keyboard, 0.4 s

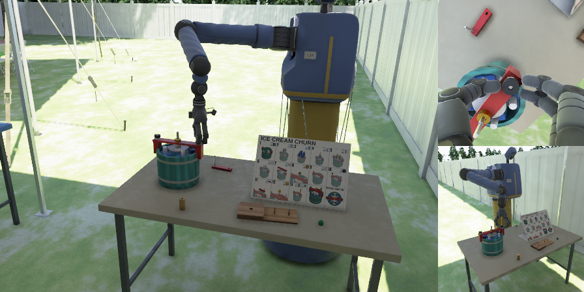R -88 596 1668, -1 100 4, 27 4 -96, 35, tips 0 -30 159, 15 28 160, -15 28 161. Base. Camera 822, 0 35 94, 100 -1 0

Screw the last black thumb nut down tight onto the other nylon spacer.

> q42 l1
